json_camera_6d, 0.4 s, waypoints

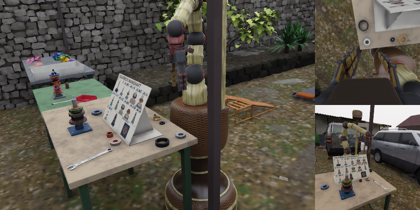R 104 -102 1327, 7 93 36, -42 -30 86, 75. Base. Camera 670, -7 -93 -35
{"arm": {"position": [0.104, -0.102, 1.327], "rotation": [-0.905, 0.212, -0.370, -0.420, -0.296, 0.858], "gripper": 0.075}, "base": [0.000, 0.000, 0.000]}

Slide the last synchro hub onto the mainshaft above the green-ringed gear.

{"arm": {"position": [0.116, 0.038, 1.380], "rotation": [-0.901, 0.217, -0.376, -0.428, -0.294, 0.855], "gripper": 0.075}, "base": [0.000, 0.000, 0.000]}
